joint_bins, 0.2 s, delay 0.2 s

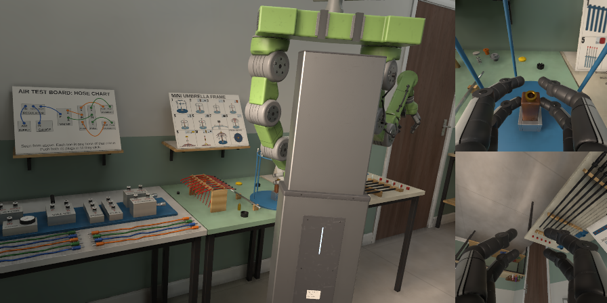R joints 43 -6 61 87 115 154 13, 429 -519 438, 35 -31 -88, 53 84 -9, 39, tips 18 -28 147, 18 27 146, -18 27 146, -18 -27 146. L joints -50 -2 24 47 82 87 -9, 515 41 120, 80 47 -38, 51 -86 -1, 20, tips 18 18 146, 18 -18 146, -18 -20 147, -18 20 147. Torso joints 806. Base. Camera -1236 337 639, 98 -1 -22, 0 -100 7

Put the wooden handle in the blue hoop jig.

128 128 128 128 128 128 128 80 128 128 128 128 128 128 128 128 128 128 128 128 128 138 118 117 126 124 140 39 128 128 128 128 128 128 128 128 127 128 128 128 128 128 128 128
